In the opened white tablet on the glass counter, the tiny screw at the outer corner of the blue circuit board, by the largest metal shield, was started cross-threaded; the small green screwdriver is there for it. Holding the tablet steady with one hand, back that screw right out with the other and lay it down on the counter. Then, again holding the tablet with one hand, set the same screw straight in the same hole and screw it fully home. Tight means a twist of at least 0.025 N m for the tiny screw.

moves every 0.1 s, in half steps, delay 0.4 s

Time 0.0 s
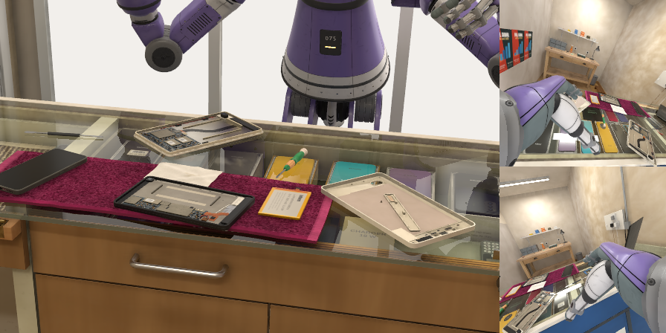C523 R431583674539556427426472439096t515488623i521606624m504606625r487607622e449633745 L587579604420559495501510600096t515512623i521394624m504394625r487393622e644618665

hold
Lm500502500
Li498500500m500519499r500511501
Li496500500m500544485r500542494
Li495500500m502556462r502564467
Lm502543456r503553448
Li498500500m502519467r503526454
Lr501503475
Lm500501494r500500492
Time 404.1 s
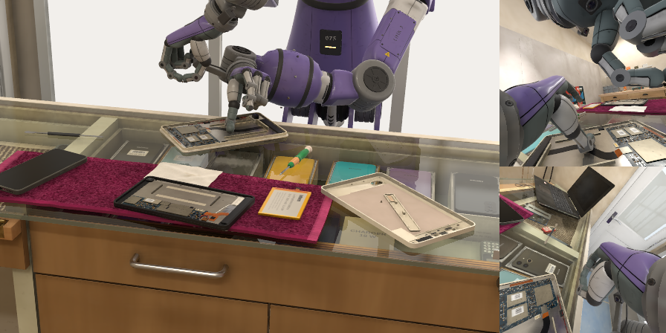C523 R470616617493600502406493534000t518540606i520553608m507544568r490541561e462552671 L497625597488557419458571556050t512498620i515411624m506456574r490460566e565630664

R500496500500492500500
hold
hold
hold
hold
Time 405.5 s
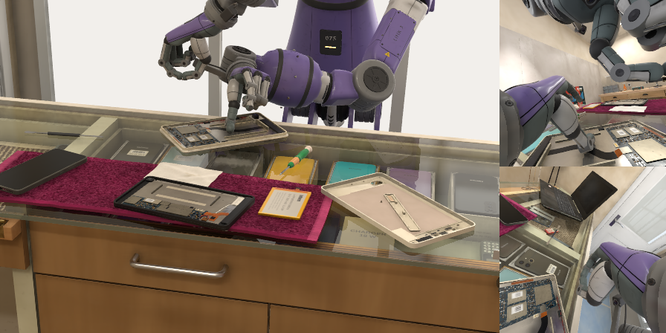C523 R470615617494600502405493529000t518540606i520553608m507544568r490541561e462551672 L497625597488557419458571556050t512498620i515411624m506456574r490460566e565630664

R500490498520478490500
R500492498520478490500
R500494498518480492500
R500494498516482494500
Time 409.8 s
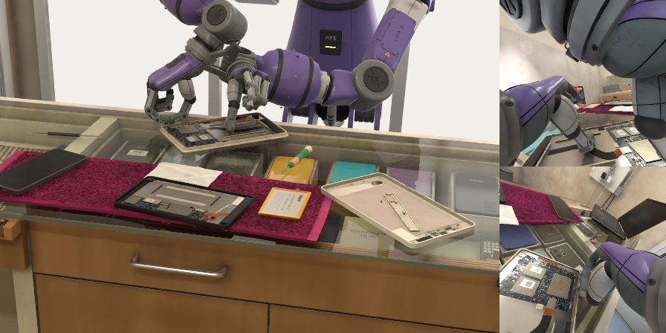C523 R463635610496600494404494474000t518540606i520553608m507544568r490541561e450561678 L497625597488557419458571556050t512498620i515411624m506456574r490460566e565630664

hold
hold
hold
hold
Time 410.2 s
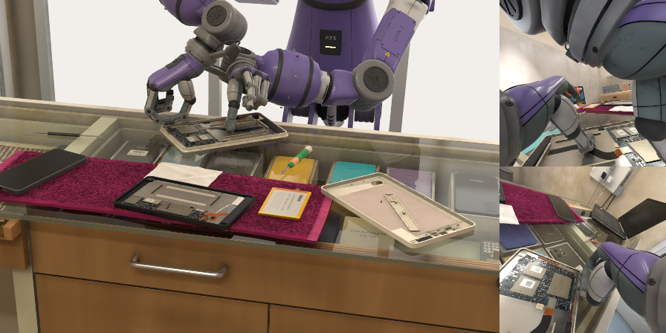C523 R463635610496600494404494474000t518540606i520553608m507544568r490541561e449562678 L497625597488557419458571556050t512498620i515411624m506456574r490460566e565630664

hold
hold
hold
hold
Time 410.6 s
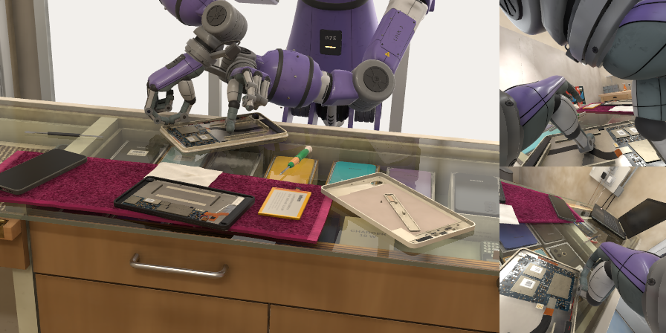C523 R463635610496600494404494474000t518540606i520553608m507544568r490541561e449562678 L497625597488557419458571556050t512498620i515411624m506456574r490460566e565630664

hold
hold
R500502498
hold
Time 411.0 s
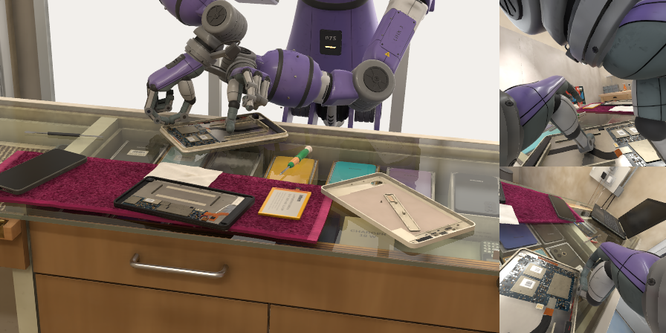C523 R463635610496600494404494474000t518540606i520553608m507544568r490541561e449562678 L497625597488557419458571556050t512498620i515411624m506456574r490460566e565630664

hold
hold
R500502500i500498499
hold
hold
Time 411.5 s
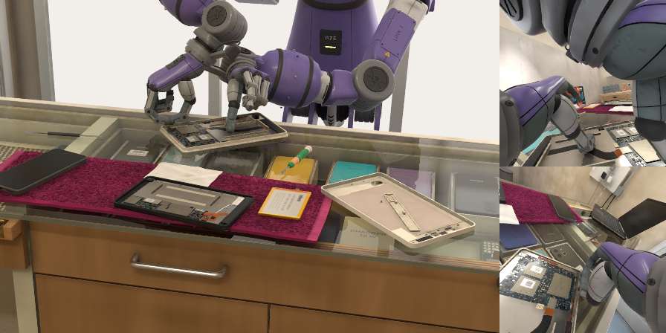C523 R463635610496600494404494474000t518540606i520553608m507544568r490541561e450562677 L497625597488557419458571556050t512498620i515411624m506456574r490460566e565630664

hold
hold
hold
hold
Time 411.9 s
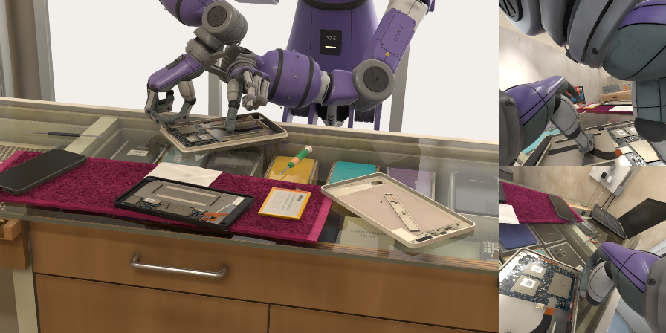C523 R464635610496600494404494474000t518540606i519553608m507544568r490541561e450562677 L497625597488557419458571556050t512498620i515411624m506456574r490460566e565630664

hold
hold
hold
hold
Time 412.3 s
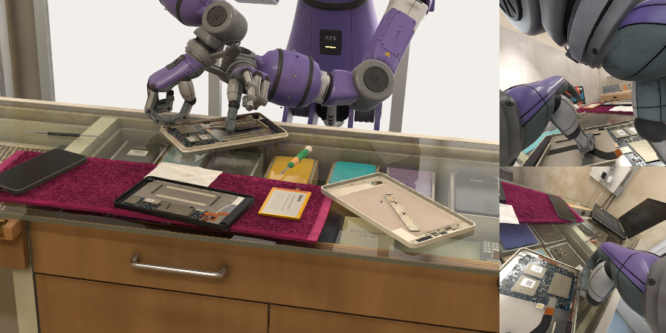C523 R464635610496600494404494474000t518540606i519553608m507544568r490541561e449562678 L497625597488557419458571556050t512498620i515411624m506456574r490460566e565630664

hold
R498500500498500500500
R498500502496500498500
R498500504492500496500
R498500504486500494500
R498500502482500492500
R498502500480500492500
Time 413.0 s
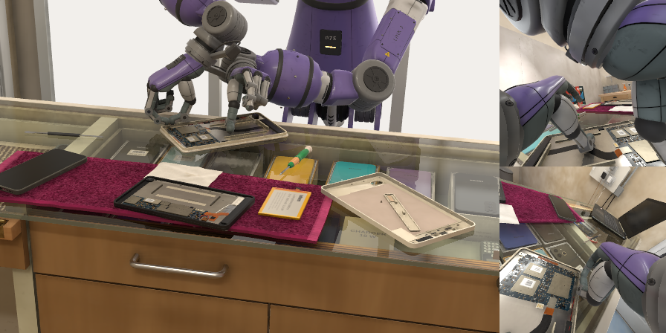C523 R463635610496600493404494474000t518540606i519553608m507544568r490541561e449562678 L497625597488557419458571556050t512498620i515411624m506456574r490460566e565630664

R498504500482500492500
hold
R500502498496500498500
hold
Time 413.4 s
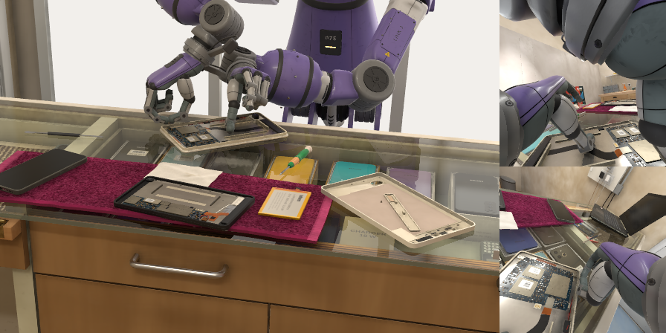C523 R463635611499599484404495474000t518540606i519553608m507544568r490541561e446562681 L497625597488557419458571556050t512498620i515411624m506456574r490460566e565630664

hold
R500500498
hold
hold
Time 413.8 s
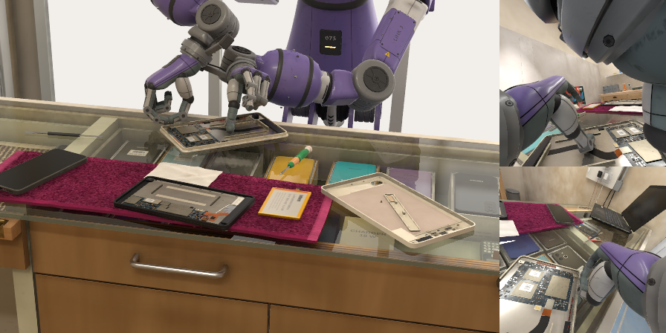C523 R463636611503597476403497475000t518540606i519553608m507544568r490541561e443563684 L497625597488557419458571556050t512498620i515411624m506456574r490460566e565630664

hold
hold
hold
R500502496
